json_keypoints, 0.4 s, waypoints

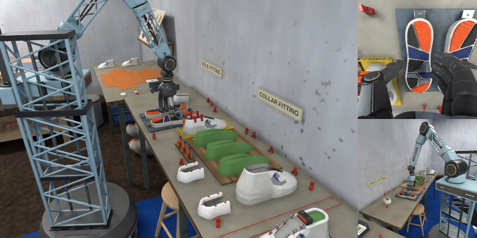R 65 -551 83, 1 1 -100, 96 29 1, 69, tips 0 -47 176, 30 45 178, 0 46 178, -30 46 178. Base. Camera -1347 -595 717, 90 -1 -44, -2 -100 -3
{"arm": {"points": [64.2, -551.6, 203.0, 22.1, -563.7, 82.7, 107.7, -538.3, 83.3], "thumb": [0.0, -47.0, 175.9], "index": [30.3, 44.7, 177.7], "middle": [0.0, 45.6, 178.2], "ring": [-30.3, 45.8, 178.3]}, "base": [0.0, 0.0, 0.000]}

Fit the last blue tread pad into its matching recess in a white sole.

{"arm": {"points": [72.2, -642.3, 210.0, 28.3, -640.9, 89.7, 117.7, -642.7, 90.3], "thumb": [0.0, -49.3, 175.9], "index": [30.3, 46.9, 177.7], "middle": [0.0, 46.9, 178.2], "ring": [-30.3, 47.1, 178.3]}}
